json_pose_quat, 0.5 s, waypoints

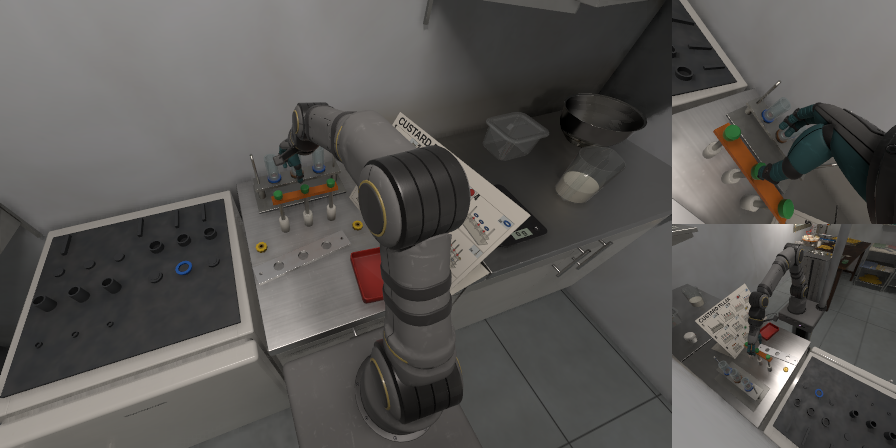R 572 50 205, -1 0 -100, 98 21 -1, 57, tips 13 4 105, 20 74 105, 6 72 105. Base. Head -19 52. Camera 11 134 691, 59 -21 -78, -33 -94 0
{"arm": {"position": [0.572, 0.050, 0.205], "rotation": [0.004, -0.627, -0.779, 0.005], "gripper": 0.057, "thumb": [0.013, 0.004, 0.105], "index": [0.020, 0.074, 0.105], "middle": [0.006, 0.072, 0.105]}, "base": [0.000, 0.000, 0.000], "head": [-0.338, 0.899]}

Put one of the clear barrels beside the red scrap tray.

{"arm": {"position": [0.708, 0.020, 0.177], "rotation": [-0.001, -0.702, -0.712, 0.002], "gripper": 0.053, "thumb": [0.013, 0.006, 0.105], "index": [0.020, 0.072, 0.105], "middle": [0.005, 0.072, 0.105]}}
